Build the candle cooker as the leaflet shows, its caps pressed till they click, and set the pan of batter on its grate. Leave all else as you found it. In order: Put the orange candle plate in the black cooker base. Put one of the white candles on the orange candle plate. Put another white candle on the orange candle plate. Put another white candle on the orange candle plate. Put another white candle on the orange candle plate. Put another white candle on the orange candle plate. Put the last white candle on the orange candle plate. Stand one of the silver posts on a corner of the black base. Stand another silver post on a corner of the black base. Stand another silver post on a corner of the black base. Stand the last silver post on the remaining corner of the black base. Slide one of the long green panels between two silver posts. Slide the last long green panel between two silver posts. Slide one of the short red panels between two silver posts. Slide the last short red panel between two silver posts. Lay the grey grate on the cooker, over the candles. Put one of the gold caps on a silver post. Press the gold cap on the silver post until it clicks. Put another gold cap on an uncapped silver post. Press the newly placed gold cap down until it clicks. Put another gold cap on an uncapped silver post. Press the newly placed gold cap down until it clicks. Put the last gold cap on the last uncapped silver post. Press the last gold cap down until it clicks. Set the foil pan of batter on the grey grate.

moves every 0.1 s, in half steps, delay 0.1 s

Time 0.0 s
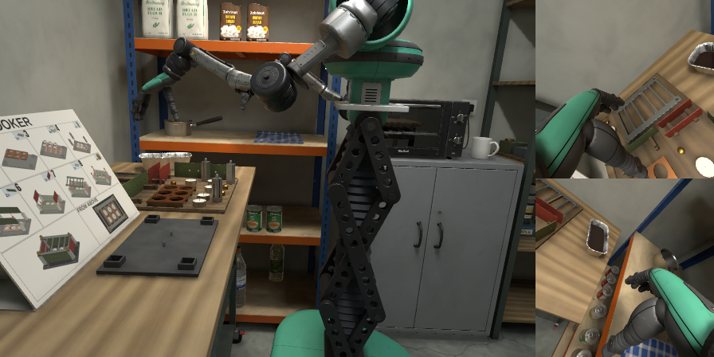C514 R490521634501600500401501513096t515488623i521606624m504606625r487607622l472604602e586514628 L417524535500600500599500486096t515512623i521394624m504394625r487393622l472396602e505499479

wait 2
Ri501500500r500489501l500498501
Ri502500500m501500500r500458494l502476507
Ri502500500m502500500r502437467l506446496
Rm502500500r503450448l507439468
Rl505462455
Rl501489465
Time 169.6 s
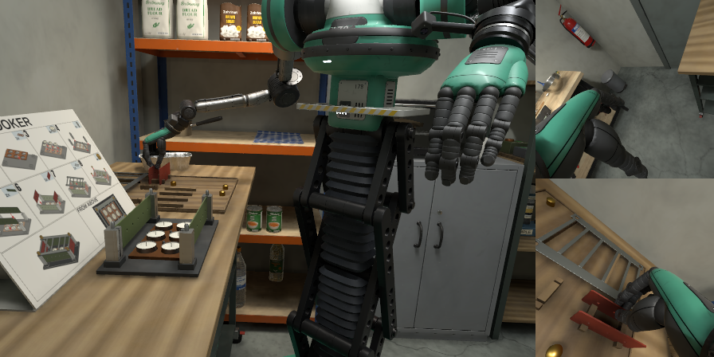C514 R407567556495600502400495503000t515541624i524553625m506553625r490540566l479539559e514500572 L557519355500600500566500575096t515512623i521394624m504394625r487393622l472396602e642498414

Ri494478488r500500497l501500497
Rt507545469i493479488m497477485r500500497
Ri494478487r500500497l501500498
Rr500500497l500500498
hold
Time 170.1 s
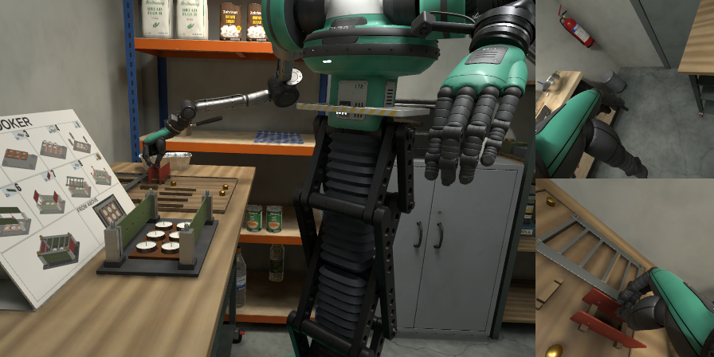C514 R407567556495600502400495503000t515543624i524553625m506553625r490540560l479539554e514500572 L557519355500600500566500575096t515512623i521394624m504394625r487393622l472396602e642498414

R500496500r500501497l500500498
R502476500
R502454498
R505432491500496500500r499501498l500501499
R511422475500488500500
R522430453498476500500e517486510
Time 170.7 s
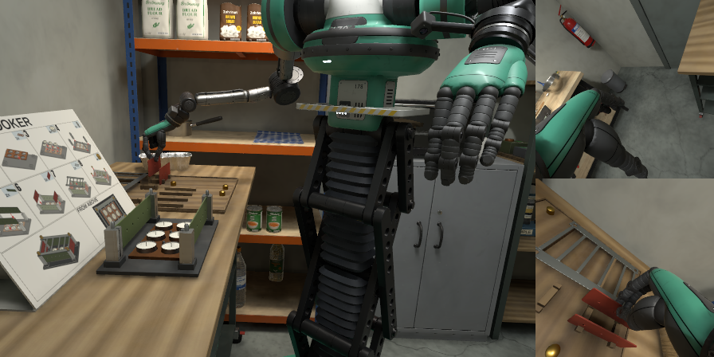C514 R408556554495600502400495501000t515543624i524553625m506553625r490541557l479540552e516496576 L557519355500600500566500575096t515512623i521394624m504394625r487393622l472396602e642498414

R531448433498468500500t508544470r500502499l500501499e520494503
R534466426498464500500e519506494
R537480422498462500500e513504496
R535488422498462500500e509504495
R535492422496462499500e506510489
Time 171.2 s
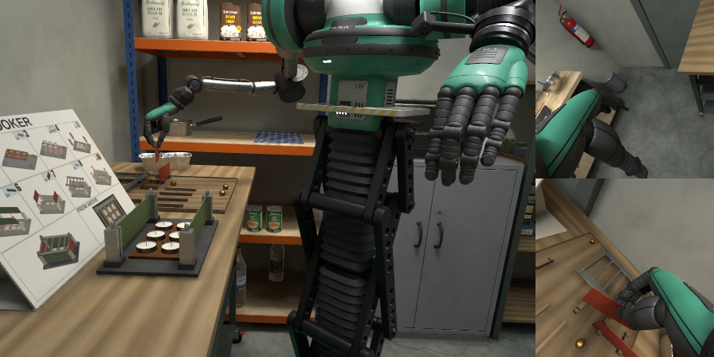C514 R416546536495600499405495471000t515543624i524553625m506553625r490543556l478541551e520496575 L557519355500600500566500575096t515512623i521394624m504394625r487393622l472396602e642498414

R535496422496462499500e501508492
R535500422498464500500
R535500422498464500500
R535498422496462499500
R535498422496462499500
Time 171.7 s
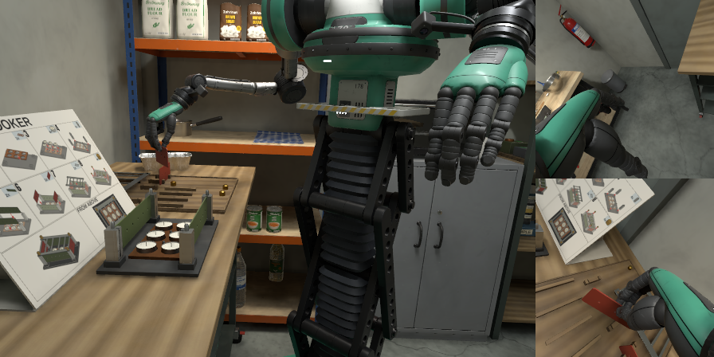C514 R426545515496600495420494440000t515543624i524553625m506553625r490543556l478541551e518496575 L557519355500600500566500575096t515512623i521394624m504394625r487393622l472396602e642498414

R533500422498464500500
R533500422498464500500
R533498422496462499500
R533498422496462499500
R533500422498464500500
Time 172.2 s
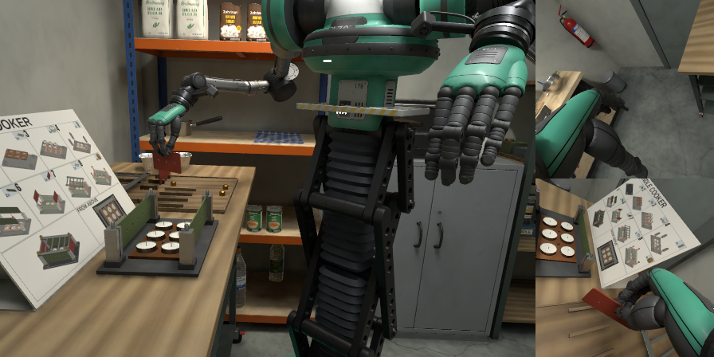C514 R435545494499600492445493417000t515543624i524553625m506553625r490543556l478541551e507496576 L557519355500600500566500575096t515512623i521394624m504394625r487393622l472396602e642498414

R535500422498464500500
R535498420496464499500
R535498420496464499500
R533498422498464500500
R532498426498464500500
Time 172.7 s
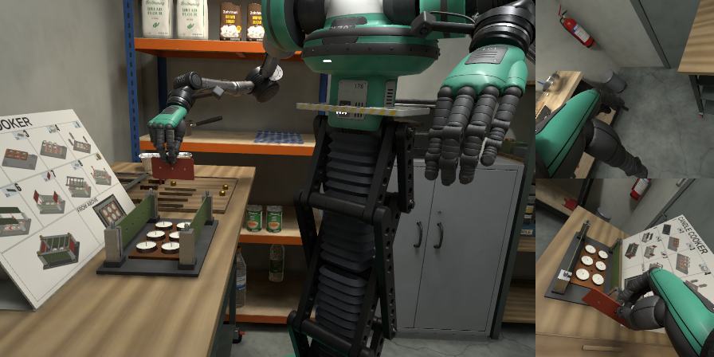C514 R445545472502600491476491403000t515543624i524553625m506553625r490543556l478541551e490497570 L557519355500600500566500575096t515512623i521394624m504394625r487393622l472396602e642498414

R529500431498468500500
R521506450498476500500
R512512469498486498500
R506510485
R503502496498498500500
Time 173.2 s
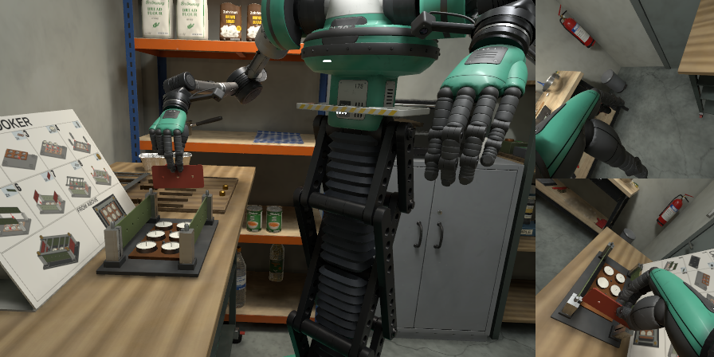C514 R451547458505599491498491400000t515543624i524553625m506553625r490543556l478541551e481499563 L557519355500600500566500575096t515512623i521394624m504394625r487393622l472396602e642498414

hold
R500500500
hold
hold
R500504500
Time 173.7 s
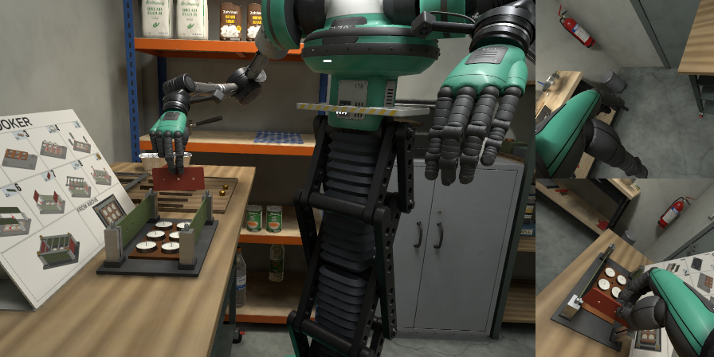C514 R451547458504599490498490400000t515543624i524553625m506553625r490543556l478541551e481499563 L557519355500600500566500575096t515512623i521394624m504394625r487393622l472396602e642498414

R500508500502498500500
R500510500
R500510500
R498508500
R496504499
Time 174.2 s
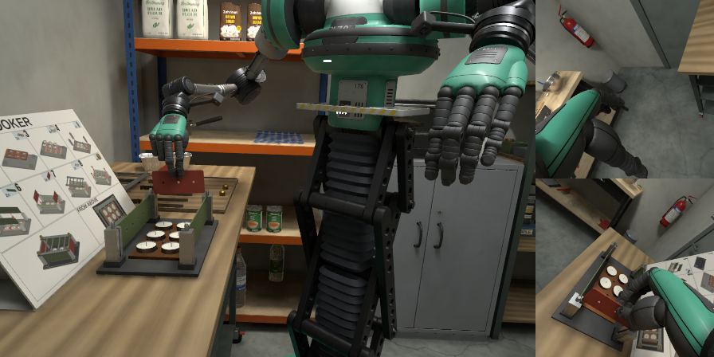C514 R451550458504600491499491400000t515543624i524553625m506553625r490543556l478541551e481499562 L557519355500600500566500575096t515512623i521394624m504394625r487393622l472396602e642498414

R496504499
R500508500500498502500
R504510501499498504500
R506510501501500508500
R506508499501502508500
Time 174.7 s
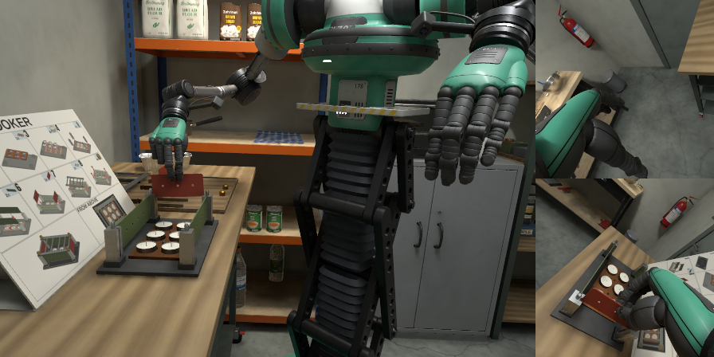C514 R451552458502600491500491400000t515543624i524553625m506553625r490543556l478541551e482500562 L557519355500600500566500575096t515512623i521394624m504394625r487393622l472396602e642498414

hold
hold
hold
R500512502
R500526500
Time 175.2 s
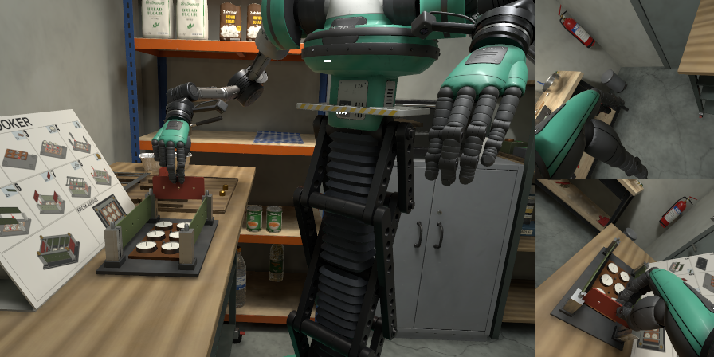C514 R451553458499600491500491400000t515543624i524553625m506553625r490543556l478541551e482500562 L557519355500600500566500575096t515512623i521394624m504394625r487393622l472396602e642498414

R500532500
R500532500
R500532500
R500530500
R500518500
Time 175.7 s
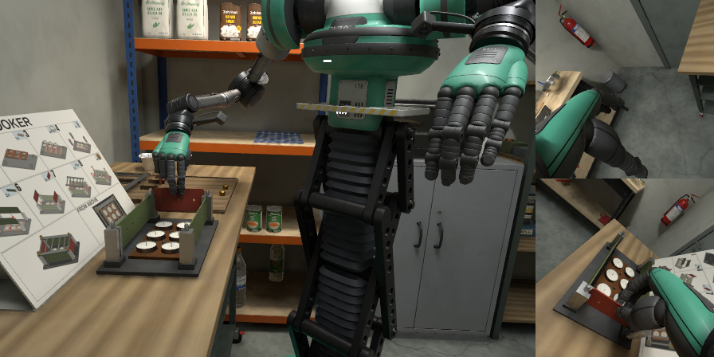C514 R452562458500600492500492400000t515543624i524553625m506553625r490543556l478541551e484502561 L557519355500600500566500575096t515512623i521394624m504394625r487393622l472396602e642498414

hold
R500500500
hold
Rt505535480i496482491m498481489
Rt502513496i498494498m499493497
Rt500499500i501500500m500501500
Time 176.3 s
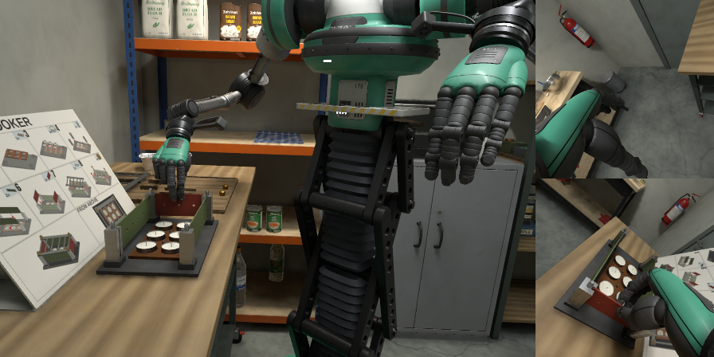C514 R451563458499600491500491400000t515542624i521553625m506553625r490543556l478541551e484502561 L557519355500600500566500575096t515512623i521394624m504394625r487393622l472396602e642498414

Rt500499500i502501500
Rt500499499i501502499m500502499
Rt500499499i500502499m500502499
Rt500494499i500506500m500505500r500499501l500499501
Rt500492500i500507501m500506500r500499502l501498503
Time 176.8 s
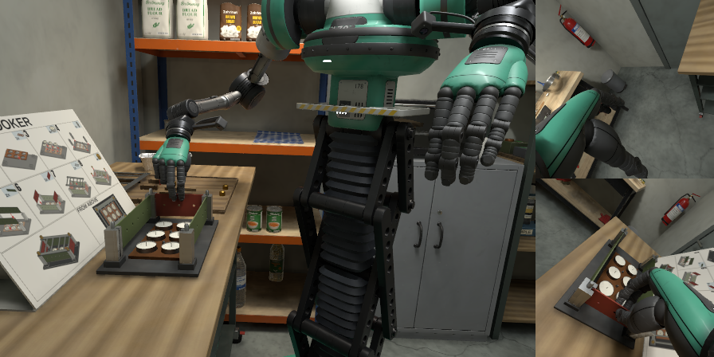C514 R451563458499600491500491400004t515538624i524557624m506557625r490543556l478541551e484502561 L557519355500600500566500575096t515512623i521394624m504394625r487393622l472396602e642498414

Rt500494501i500504501m500504501r500498506l501499505
Rm500501500r500499504
Ri500499500r500497504l500500502
Rr500498503l500500502
Rt500501500r500499503
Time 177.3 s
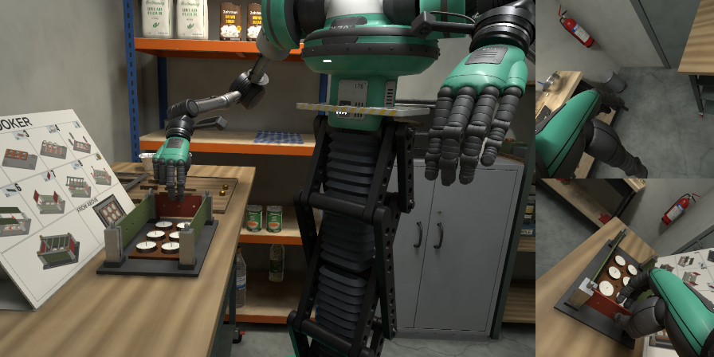C514 R451563458499600491500491400014t515532625i524561625m506561625r490539563l478540556e484502561 L557519355500600500566500575096t515512623i521394624m504394625r487393622l472396602e642498414

Rl500500502
Rl500500502
R500496500t500499500i500501500m500502500r500501501
R500478502t500498500r500501501
R497460510500504500500r500501501
R487464537500516500500i500501500e522486531
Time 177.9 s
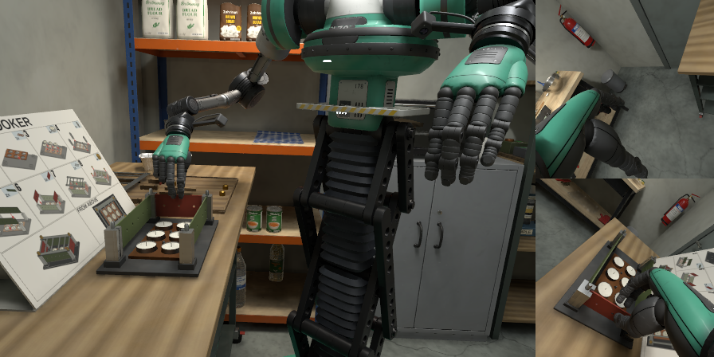C514 R451559459499600491499491400016t515531625i524562625m506563625r490540565l478540559e484501562 L557519355500600500566500575096t515512623i521394624m504394625r487393622l472396602e642498414

R480480562500528500500r500500501
R476492577500536498500
R473496581502538500500
R471498581502538500500
R471498581502538500500
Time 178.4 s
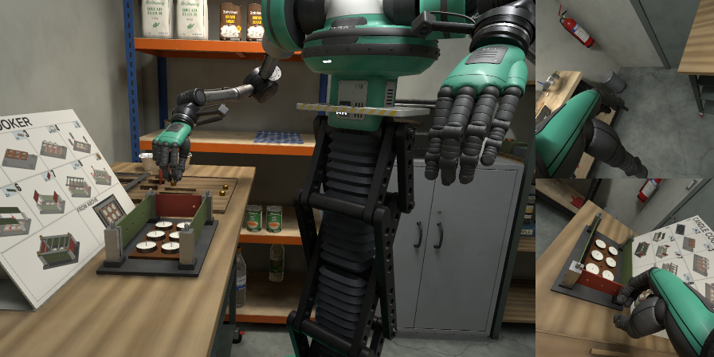C514 R444556478497600492468492406016t515531624i524562625m506563625r490540566l478540559e498497573 L557519355500600500566500575096t515512623i521394624m504394625r487393622l472396602e642498414

R471500581502538498500
R471500581502538498500
R471500581502538500500
R473500579502538500500
R473500579502540500500
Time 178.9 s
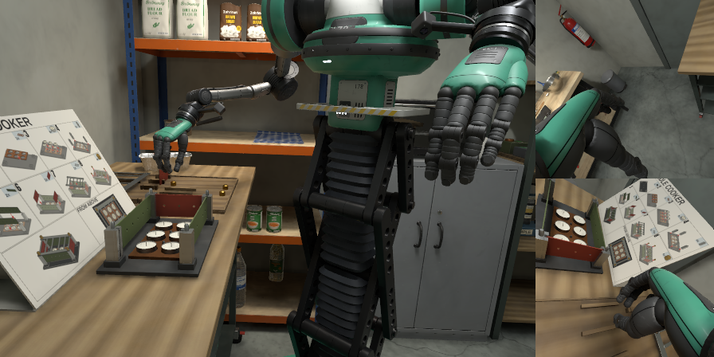C514 R436555500495600494437493422016t515531624i524562625m506563625r490540566l478540559e515495577 L557519355500600500566500575096t515512623i521394624m504394625r487393622l472396602e642498414

R471500579502540500500
R471500579502538500500
R471502579500538500500
R469502579500538498500
R469500579502538498500
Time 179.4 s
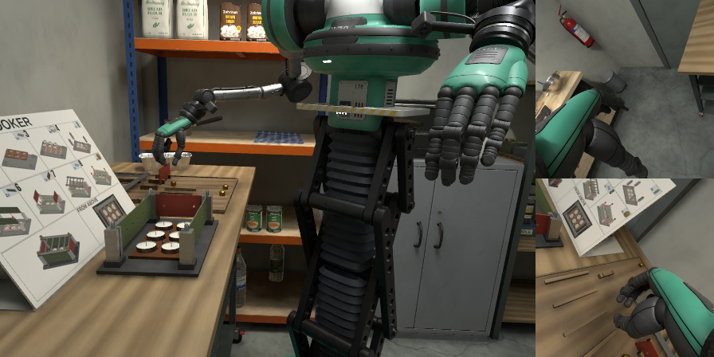C514 R429556522494600497414493450016t515531624i524562625m506563625r490540566l478540559e525496574 L557519355500600500566500575096t515512623i521394624m504394625r487393622l472396602e642498414

R471500579502538500500
R471500579502538500500
R471502579502538500500
R470504577502538500500
R472508573502536498500
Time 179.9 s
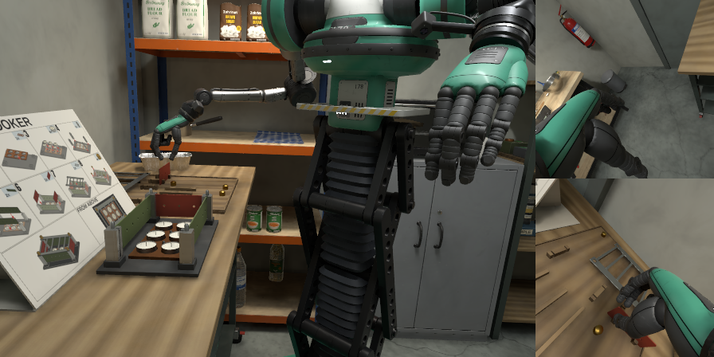C514 R421556543494600500402494483016t515531624i524562625m506563625r490540566l478540559e528501570 L557519355500600500566500575096t515512623i521394624m504394625r487393622l472396602e642498414

R473512567502534498500
R479518554502526500500
R485520536502518500500
R493512519502510500500
hold
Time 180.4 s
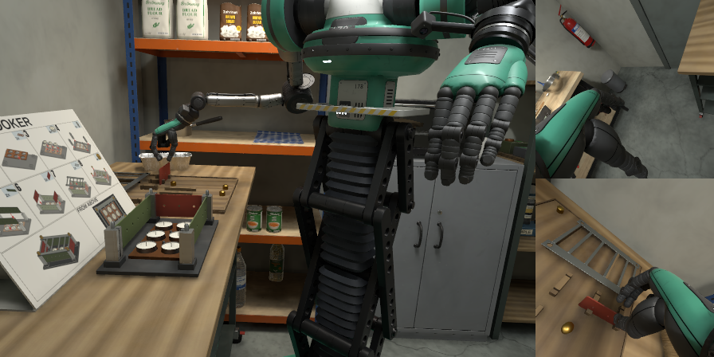C514 R416560556495600502400495504016t515531624i524562625m506563625r490540566l478540559e526505566 L557519355500600500566500575096t515512623i521394624m504394625r487393622l472396602e642498414

R500500500
R500500498
R500502498
R500516498
R500530498498498500500
R500534498
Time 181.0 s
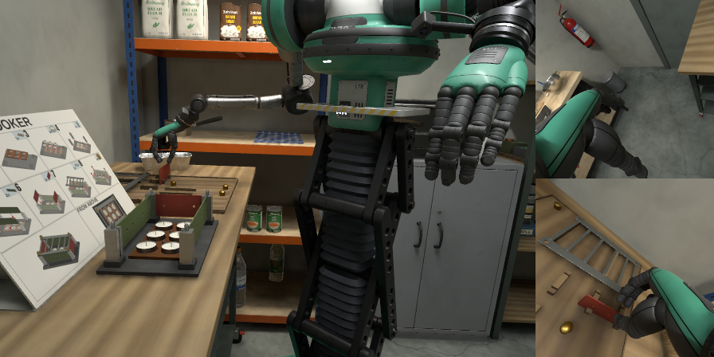C514 R416563555495600502400495503016t515531624i524562625m506563625r490540566l478540559e526506565 L557519355500600500566500575096t515512623i521394624m504394625r487393622l472396602e642498414

R500530500
R500518500
hold
R500500500
Rt500503500i500498500m500498500
Rt500505500i500495500m500495500
Rt500505500
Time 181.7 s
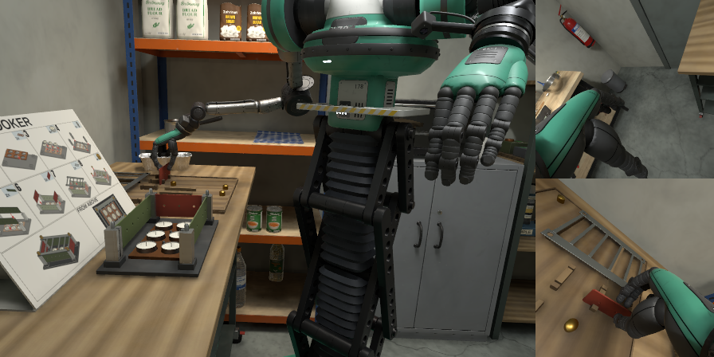C514 R416568555495600502400495503014t515533624i524561625m506562625r490540566l478540559e525506564 L557519355500600500566500575096t515512623i521394624m504394625r487393622l472396602e642498414

Rt500505500i500495500m500495500
Rt500505500i500495500m500495500
Rt500505500i500495500m500495500
Rt500505500i500495500m500495500
Rt501509497i499496498m500496498r500500499
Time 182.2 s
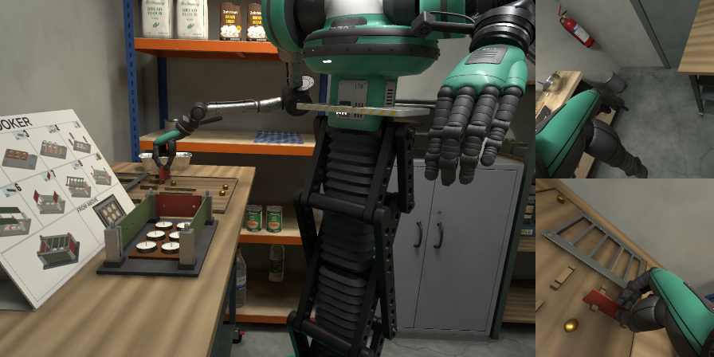C514 R416568555495600502400495503000t515539625i524554626m506554626r490540566l478540559e525506564 L557519355500600500566500575096t515512623i521394624m504394625r487393622l472396602e642498414

Rt503527487i497488494m499488493r500500497l501500498
Rt507542473i495480489m498481487
Rt507544469i494477487m498479485r500500497l501500497
Rt507544470i494476487m498477485r500500497
Rr500500497l500500498
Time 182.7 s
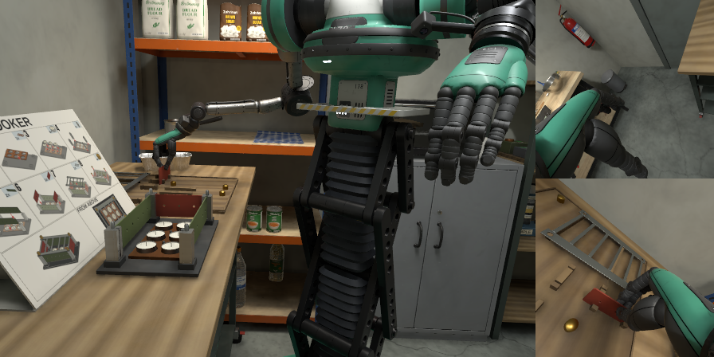C514 R416568555495600502400495503000t515543623i523553625m506553625r490540563l479540556e525506564 L557519355500600500566500575096t515512623i521394624m504394625r487393622l472396602e642498414

Rm498477485r500500497l500500498
Rt508543470r500500497l500500498
R500494500
R502476500r500501498l500501498
R502452498
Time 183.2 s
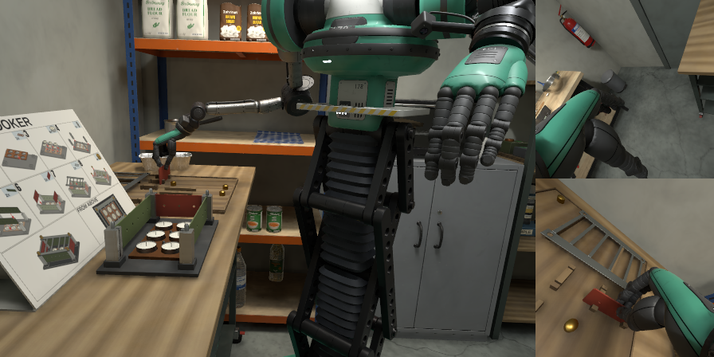C514 R416567555495600502400495503000t515543623i524553625m506553625r491540559l479540554e526506565 L557519355500600500566500575096t515512623i521394624m504394625r487393622l472396602e642498414

R503428490500498500500
R507414475500492500500r499501499l500501499
R513422447500484500500
R518440424498476500500
R522460408498472498500r500501499l500501499
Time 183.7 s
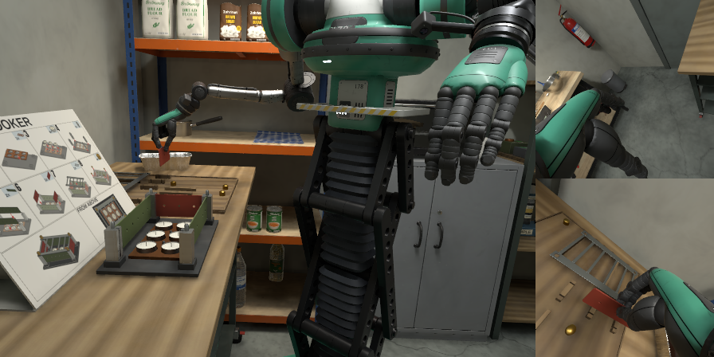C514 R418548547494600501400494495000t515543623i524553625m506553625r490541557l478541552e527502569 L557519355500600500566500575096t515512623i521394624m504394625r487393622l472396602e642498414

R524474398498468500500
R524484396498468500500
R524492396498468500500
R524498394498468500500
R522498394498468500500
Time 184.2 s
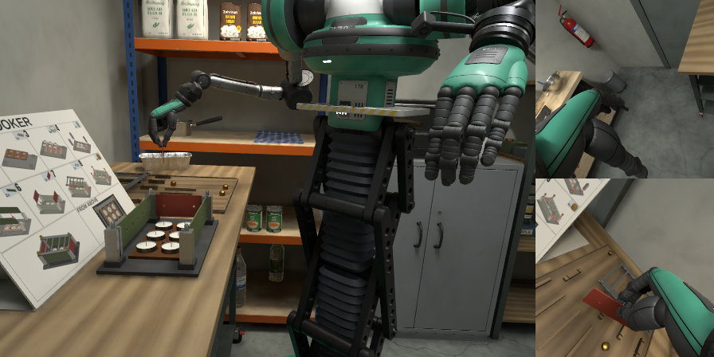C514 R425543520495600498406494466000t515543623i524553625m506553625r490542556l478542551e523503569 L557519355500600500566500575096t515512623i521394624m504394625r487393622l472396602e642498414

R522500394496468499500
R522500394496468499500
R524500396498468500500
R524498396498468500500
R522498394498468500500
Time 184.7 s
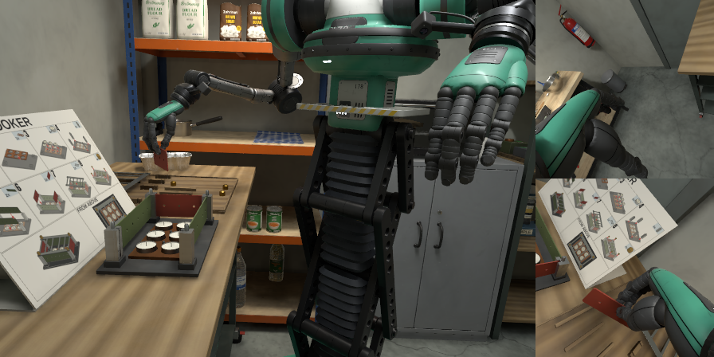C514 R431543491496600496420494440000t515543623i524553625m506553625r490542556l478542551e511506566 L557519355500600500566500575096t515512623i521394624m504394625r487393622l472396602e642498414

R522498394498468500500
R522500394498468500500
R522500394496468497500
R522498392496468499500
R522498392496468499500t507542471r500501499
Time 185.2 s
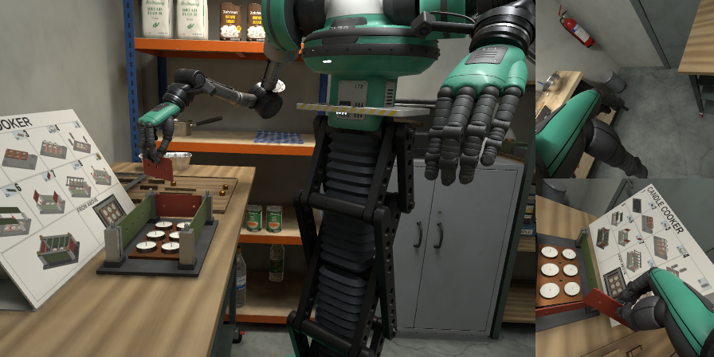C514 R438543462499600493441494419000t515543623i524553625m506553625r490542556l478542551e493511555 L557519355500600500566500575096t515512623i521394624m504394625r487393622l472396602e642498414

R522498392498468500500
R522498392498468500500
R524498392496468499500
R525500390496468499500
R523500390496466499500
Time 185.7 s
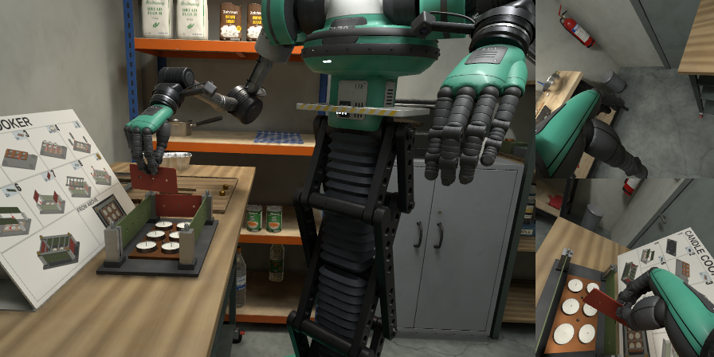C514 R444544434501600492467493406000t515543623i524553625m506553625r490543555l478542551e479513535 L557519355500600500566500575096t515512623i521394624m504394625r487393622l472396602e642498414

R523500390496468499500e477502402
R522502394496470497500
R523506404496472497500
R515514429496480499500
R510522457496488499500
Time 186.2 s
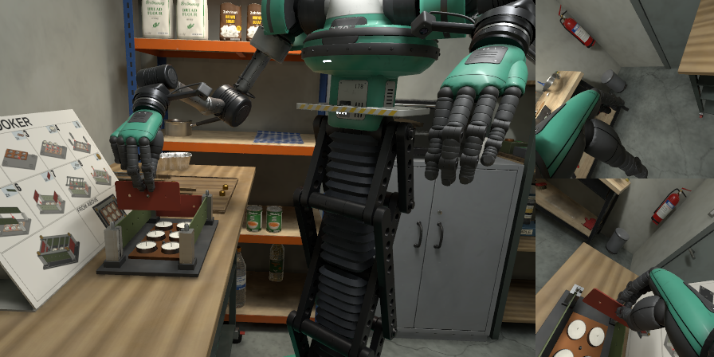C514 R450545407504600492495492400000t515543623i524553625m506553625r490543555l478542551e474512512 L557519355500600500566500575096t515512623i521394624m504394625r487393622l472396602e642498414

R504516482
hold
R500500500
R502500500500500500500
hold
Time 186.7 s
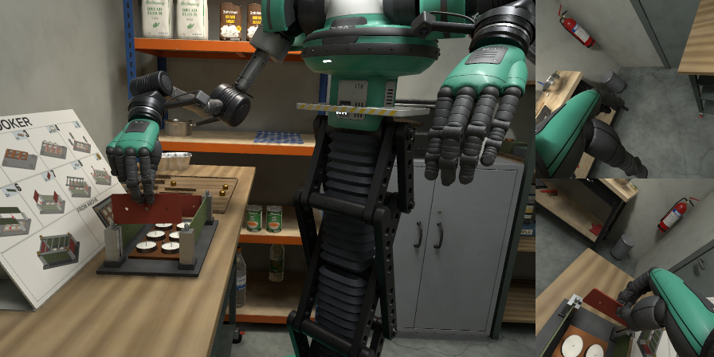C514 R451548403504599491498491400000t515543623i524553625m506553625r490543555l478542551e475512510 L557519355500600500566500575096t515512623i521394624m504394625r487393622l472396602e642498414

R504500501500498500500
R506500501498498500500
hold
hold
hold
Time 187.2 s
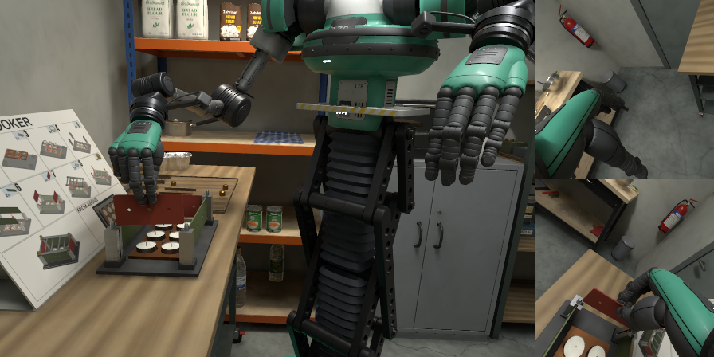C514 R452548403505599490499490400000t515543623i524553625m506553625r490543555l478542551e475512510 L557519355500600500566500575096t515512623i521394624m504394625r487393622l472396602e642498414

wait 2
R500502500
R500504500500498500500
R500508500
R498510500
R498510500
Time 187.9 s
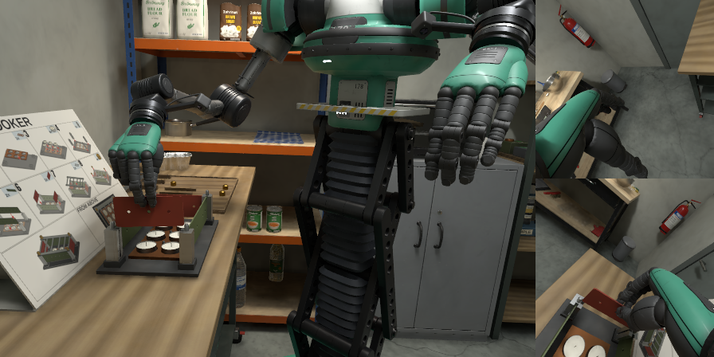C514 R452550403505599490500490400000t515543623i524553625m506553625r490543555l478542551e475512510 L557519355500600500566500575096t515512623i521394624m504394625r487393622l472396602e642498414

R498506500
R496504501
R498506502502500502500t507542472m498476484
R500508500501500504500
R506510499499500506500
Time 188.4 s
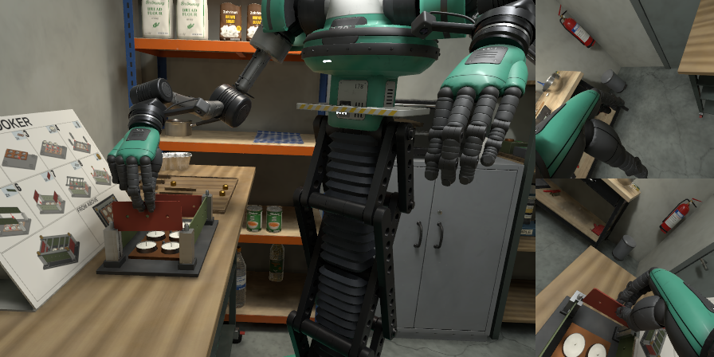C514 R451552403503600491500491400000t515543623i524553625m506553625r490543555l478542551e475512510 L557519355500600500566500575096t515512623i521394624m504394625r487393622l472396602e642498414

R508510501499500508500
hold
hold
R500500500
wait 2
R500508500
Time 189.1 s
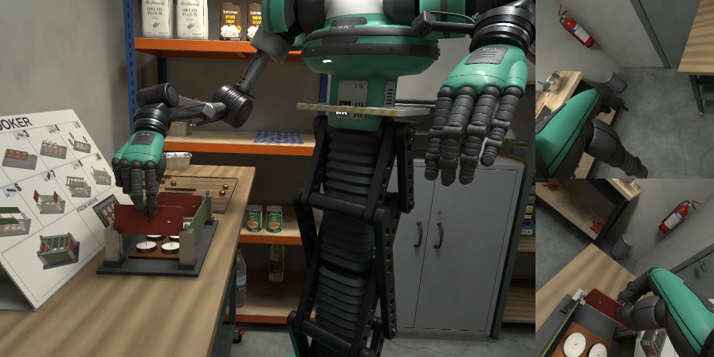C514 R452553403500600490500490400000t515543623i524553625m506553625r490543555l478542551e476513511 L557519355500600500566500575096t515512623i521394624m504394625r487393622l472396602e642498414

R500520502
R500526502
R500524500
R500524500
R500524500
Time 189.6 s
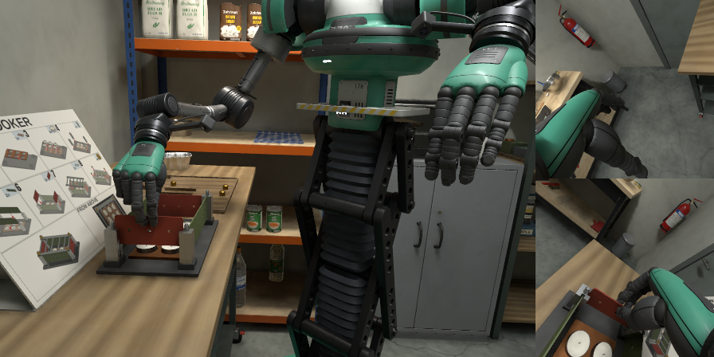C514 R452560403500600490500490400000t515543623i524553625m506553625r490543555l478542551e477514511 L557519355500600500566500575096t515512623i521394624m504394625r487393622l472396602e642498414

R502524500
R502524500
R500516500
hold
hold
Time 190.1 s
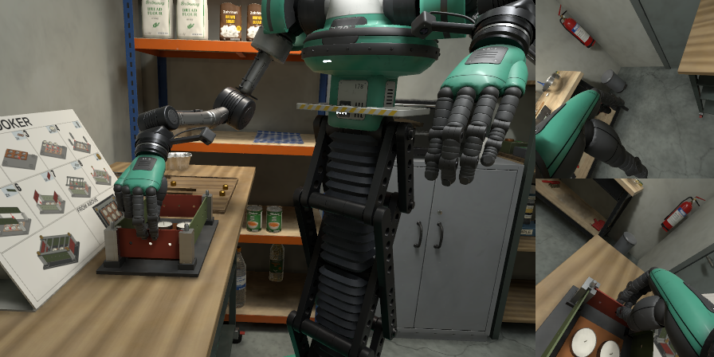C514 R452565404500600490500490400000t515543623i524553625m506553625r490543555l478542551e478514510 L557519355500600500566500575096t515512623i521394624m504394625r487393622l472396602e642498414

hold
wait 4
Rt504527486i496484493m499485491
Rt500505498i499497499m500497499
Rt500499500i501501500m500501500
Rt500499500i502501500m500502500
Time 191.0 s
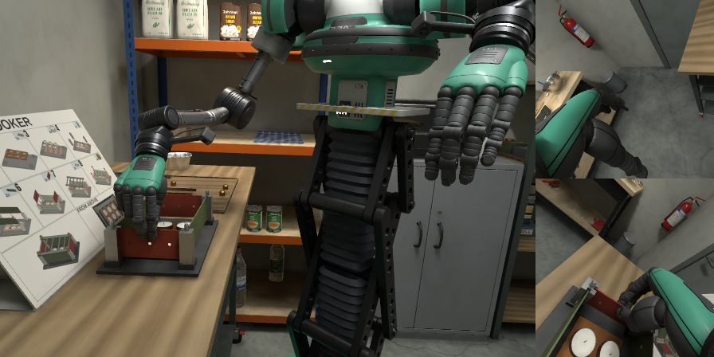C514 R452565404500600490500490400000t515540624i523554625m506554625r490543555l478542551e478514510 L557519355500600500566500575096t515512623i521394624m504394625r487393622l472396602e642498414

Rt500499500i501502500m500502500
Rt500499499i500502499m500502499
Rt500492500i500508500m500507500r500498502l500498502
Rt500491500m500507500r500499503l500499502
Rt500493501i500505501m500504501r500498507l501498505
